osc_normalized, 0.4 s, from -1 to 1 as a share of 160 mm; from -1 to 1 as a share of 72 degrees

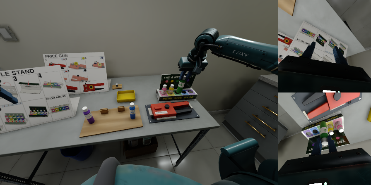R 486 -383 1063, 31 -10 -95, 30 96 0, 21. L 456 384 1091, 32 12 -94, -36 93 0, 60. Base. Head -15 38. Camera 112 -23 1320, 76 -20 -62, -26 -97 0

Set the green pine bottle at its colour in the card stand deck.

[0.225, -0.180, -0.122, -0.004, -0.001, -0.032, 0.70, 0.000, 0.000, 0.000, 0.000, 0.000, 0.000, -0.08, 0.000, 0.000, 0.000, 0.000, 0.000]
